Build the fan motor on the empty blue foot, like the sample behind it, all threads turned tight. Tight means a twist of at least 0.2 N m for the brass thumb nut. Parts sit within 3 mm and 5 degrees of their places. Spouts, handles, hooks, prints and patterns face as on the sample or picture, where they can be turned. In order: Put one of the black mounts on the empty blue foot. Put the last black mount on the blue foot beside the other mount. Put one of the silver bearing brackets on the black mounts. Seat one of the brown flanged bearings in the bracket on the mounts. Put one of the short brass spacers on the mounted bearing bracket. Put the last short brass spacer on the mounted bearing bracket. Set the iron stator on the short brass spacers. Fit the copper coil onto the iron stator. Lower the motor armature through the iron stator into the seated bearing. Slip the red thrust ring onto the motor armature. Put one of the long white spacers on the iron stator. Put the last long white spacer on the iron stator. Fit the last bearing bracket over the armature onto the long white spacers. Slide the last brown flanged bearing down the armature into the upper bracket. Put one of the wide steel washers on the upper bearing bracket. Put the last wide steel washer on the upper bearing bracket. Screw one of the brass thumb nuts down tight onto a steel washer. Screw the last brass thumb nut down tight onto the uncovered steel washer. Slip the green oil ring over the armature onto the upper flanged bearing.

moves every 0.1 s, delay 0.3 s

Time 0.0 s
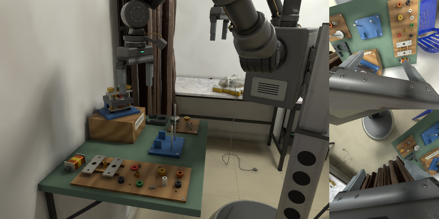C521 R559520523500600500441500419110e612442565 L478552430500600500441500419110e522468387

hold
B500500502
B500500507
B499500515
B499500523
L501500498 B499500530
B499500536
B498500544
B497500550
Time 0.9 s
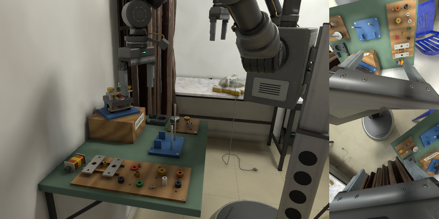C521 R557520520500600500444500417110e609442564 L480552425500600500444500417110e525468384

B497500556
L501500499 B497500562
R501500499 B497500567
R500500499 B497500571
L501499500 B497500576
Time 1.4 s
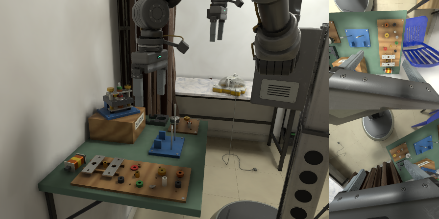C521 R553520508500600500458500409110e597442560 L492552401500600500458500409110e544468368

L501499500 B497500580
B496500584
B496500586
B496500588
L501500500 B496500588
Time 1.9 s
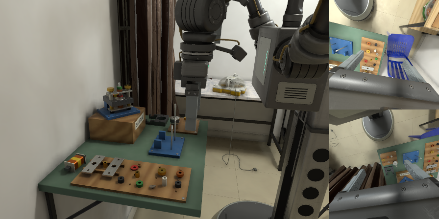C521 R550520489500600500480500402110e579442549 L516552371500600500480500402110e578468349

B496500589
B496500589
B496500590
B496500588
B496500585
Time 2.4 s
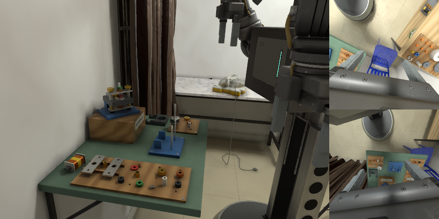C521 R555520462500600500514500401110e563442530 L562552339500600500514500401110e623468340

B496500582
B497500580
B497500576
B497500572
B496500567
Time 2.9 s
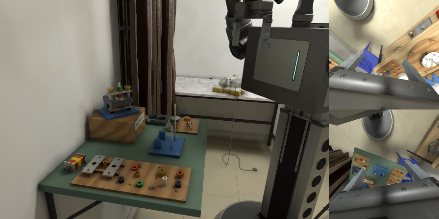C521 R566520440500600500543500410110e554442507 L610552325500600500544500410110e669468344

B497500560
L499499501 B497500554
B498500549
B498500543
L499500500 B499500536
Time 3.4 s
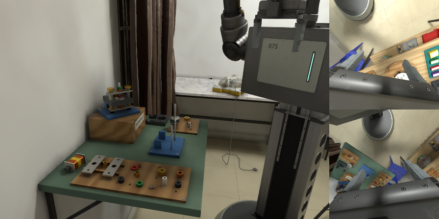C521 R580520426500600500564500424110e551442487 L651552325500600500565500424110e703468358

B499500528
R499500501 B499500521
L498499500 B499500513
L498499500 B500500506
B506500504
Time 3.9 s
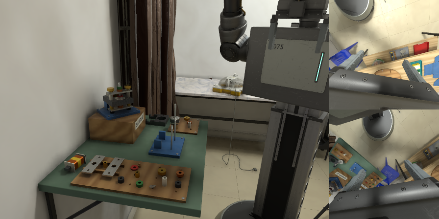C521 R590520419500600500575500434110e552442476 L674552330500600500575500434110e721468370

R499500500 B518500509
B533500516
B546501522
B556501527
B562501530
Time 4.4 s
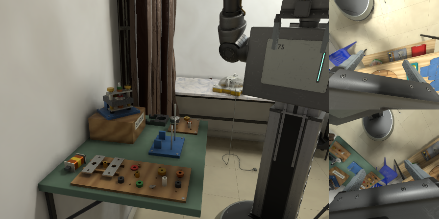C521 R591519417500600500577500437110e550442471 L678552330500600500577500437110e723468371

B564501531
B563502533
L502500501 B558502531
L502500501 B550501525
B538500517
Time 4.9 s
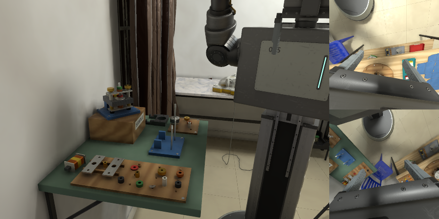C521 R580520392500600500582500443110e535442440 L675552313500600500582500443110e716468357

L499498502 B524500512
hold
B501500498
B498500487
B499500477
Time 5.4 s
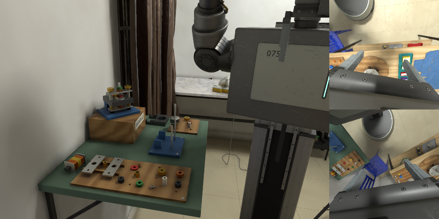C521 R573520365500600501587500451110e525442414 L675553296500600501587500451110e712468346

R497501498 B499500467
L497501498 B499500459
L498500500 B498500451
L499499502 B498500445
B498500437
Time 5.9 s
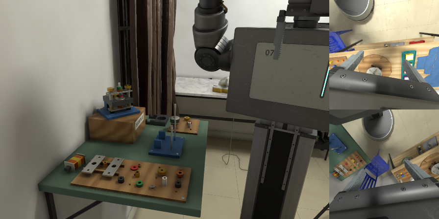C521 R570520368500600500585500447110e524442418 L668552294500600500585500447110e707468340

B498500432
R498500499 L498500499 B497500426
R498500500 B497500421
B497500418
L500499501 B498500414
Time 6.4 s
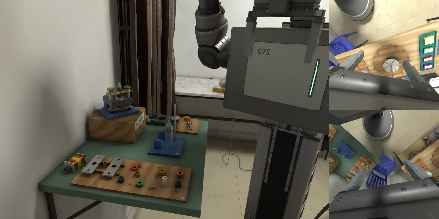C521 R557520378500600500572500431110e521442436 L637552285500600500572500431110e685468322

B497500412
B497500412
B497500414
B497500416
B497500418
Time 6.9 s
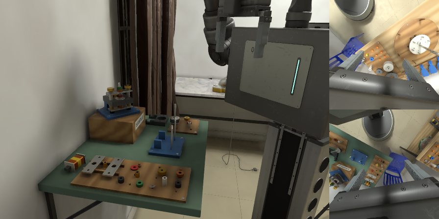C521 R541520396500600500548500413110e525442462 L591552283500600500548500413110e648468305

B497500420
B498500425
B498500429
B498500435
L501500500 B498500442
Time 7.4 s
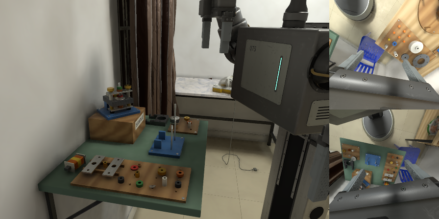C521 R532520418500600500520500402110e536442486 L546552295500600500521500402110e607468299

B498500451
B498500459
R501500499 L501500499 B499500467
B499500475
R500500499 L501500499 B499500484
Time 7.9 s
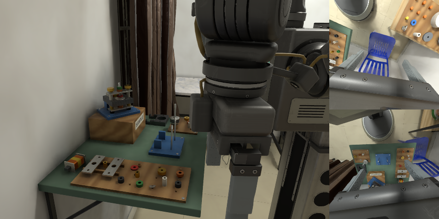C521 R530520435500600500498500400110e549442500 L516552313500600500498500400110e577468303

R500500499 L501500499
hold
hold
hold
hold
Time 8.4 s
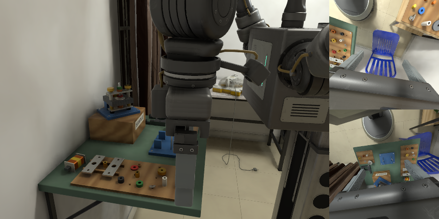C521 R530520441500600500490500401110e555442505 L507552321500600500490500400110e566468306

hold
hold
hold
hold
R500496500e500496500 L500496500e500496500
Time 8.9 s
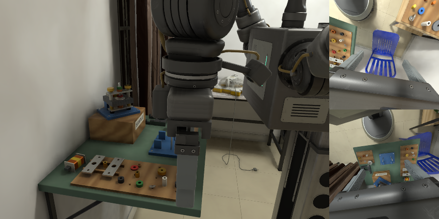C521 R530520441500600500490500400110e554442505 L507552320500600500490500400110e567468306

R500489500e500489500 L500489500e500489500
R500481501e500481500 L500480500e500481500
R501474501e502476500 L501474501e501476501
R501470501e504475500 L500470501e501473502
R500473500e502476500 L500473500e501475502
R500478500e500478500 L500477500e500477500
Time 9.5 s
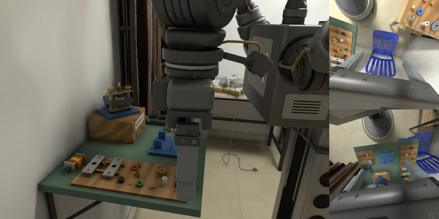C521 R530516441500600500490500400110e555438505 L507548320500600500490500400110e567464306

R499478500e500478500 L500478500e500478500
R499478500e500478500 L500479500e500478500
R500478500e500478500 L500478500e500478500
R501479500e499478500 L501479501e500479499
R501479500e499478500 L500478501e499478499
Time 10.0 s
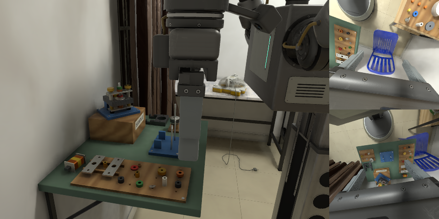C521 R530503441500600500490500400110e556427505 L507536320500600500490500400110e567452306

R500482500e497479500 L500482500e499480498
R500488500e496484501 L500488500e498485498
hold
R500500501 L500500500
hold
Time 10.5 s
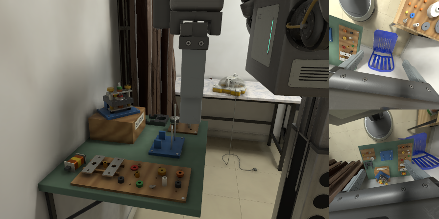C521 R530493441500600500490500400110e555416504 L507525320500600500490500400110e567441306

hold
hold
hold
L501501499
L503502497501501500500
L505505495502501501500
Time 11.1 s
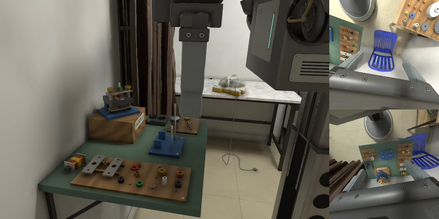C521 R530492441500600500490500400110e554414505 L507524320500600500490500400110e567440306

L507507493504502501500
L509511492504503502500
L510514492505504502500
L511517493506505502500
R500500500 L511521495508507502500
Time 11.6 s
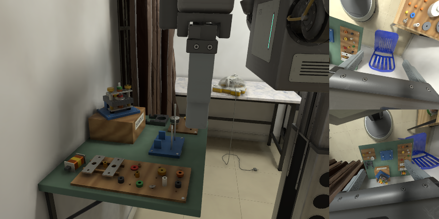C521 R530492441500600500490500400110e554414505 L509527318499600504488504401110e569442303

L511525498508508503500
L510529502509510504500
L509532508510512504500
L506535514511515504500e508544482
L503537521510517505500e503549483
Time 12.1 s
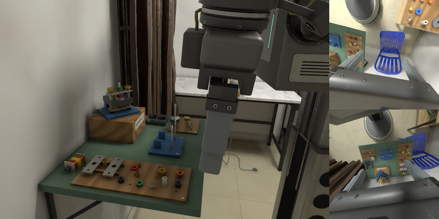C521 R530492441500600500490500400110e554414505 L515537315496599516477514404110e577455294

L499537528510519506500e496551486
L497536535511522507500e490551490
L494534542511525508500e483551493
L491530549510527509500e474550497
L489527554509529510500
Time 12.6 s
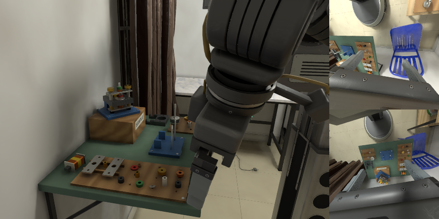C521 R530492441500600500490500400110e554414505 L516554325494593535450528418110e580477286

Re499500500 L488522557508531511500e460540506
L489518559506533512500e455534510
L488512559505535513500e451525515
L490508556503536514500e447517519
L491504553501536514500e448507522
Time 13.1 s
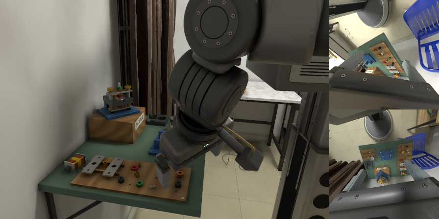C521 R530492441500600500490500400110e554414505 L512568350501586551414527457110e567500285

L493502548499536515500e447499525
L493499542498535515500e449492527
L494497535496535515500e452485529
L494496528494534514500e456480531
L494496521493533514500e461474531
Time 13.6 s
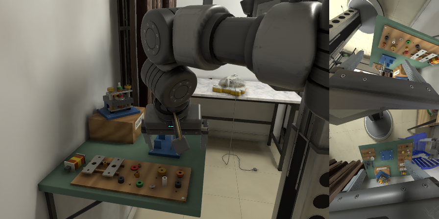C521 R530492441500600500490500400110e554414505 L507572376512587549402504518110e541507295

L494495515492530513500e466469529
L493494509491528512500e471465530
L492493504490526511500e475465530
L491492500490524510500e480467529
L491492497490522510500e485467526
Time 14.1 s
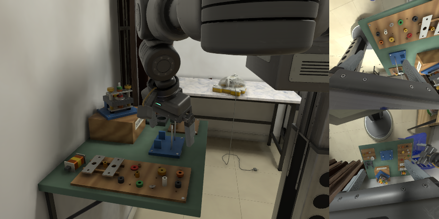C521 R530492441500600500490500400110e554414505 L504570387514594531427489568110e520497309

L491492495490519509500e489468522
L492492494491516507500e492472520
L492492494492512505500e494476517
L493493494493510504500e496480514
L494494495495508504500e498484511
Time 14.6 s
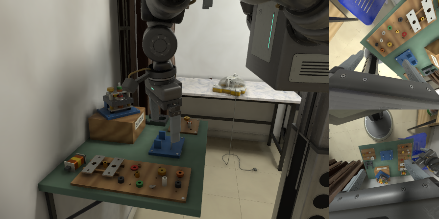C521 R530492441500600500490500400110e554414505 L500566387507599512458492590110e511480323

L496496496496505503500
hold
hold
hold
R500500500500522500500 L500500503500498500500
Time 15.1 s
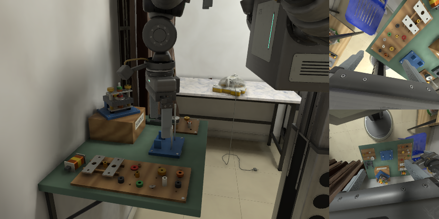C521 R530492441500600500490500400110e554414505 L497563384500600501473499596110e509471329

R500500500500543500500 L499499506500496500500
R500500500500556500500 L496499512500491500500
R500500501500557500500 L494500517500487500500
R500500501500557500500 L493500521500483500500
R500500501500557500500 L493500523500481500500
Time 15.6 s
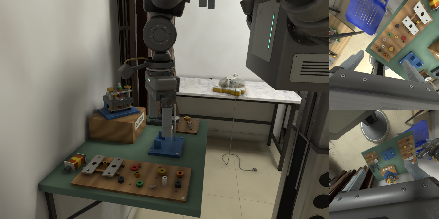C521 R530492441500600500455500410110e552415505 L496563385500600500470500595110e508471330

R500500500500557500500 L492500524500480500500
R500500500500557500500 L492500524500481500500
R500500500500557500500e499502499 L492499523500481500500e492498522
R501500500500557500500e503499500 L493499523500481500500e492498522
R501499500500557500500 L493499523500481500500e492500522
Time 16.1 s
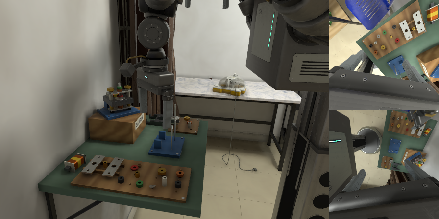C521 R530492441500600500403500477110e546418505 L493563395500600500446500584110e503471340

R501499500500556500500e501499500 L493500523501481500500e493501521
R500500500500557500500 L493500521501483500500
R500501500500557500500e501499500 L494500517500486500500
R500500500500557500500e500500500 L496500512500490500500
R500500500500557500500e501500500 L498500507500494500500
